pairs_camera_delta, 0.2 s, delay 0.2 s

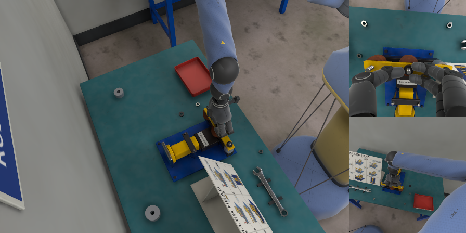R 179 40 1207, 9 51 86, 41 76 -50, 12, tips 0 -19 158, 15 18 160, -15 14 160. Base. Camera 1182, -8 -51 -86

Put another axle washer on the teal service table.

position x=+0 y=-1 z=-2 grip=-12 thumb thumb_x=+0 thumb_y=+5 thumb_z=-2 index index_x=+0 index_y=-5 index_z=-2 middle middle_x=+0 middle_y=-4 middle_z=-2 | base forward=+0 left=+0 turn_left=+0.0
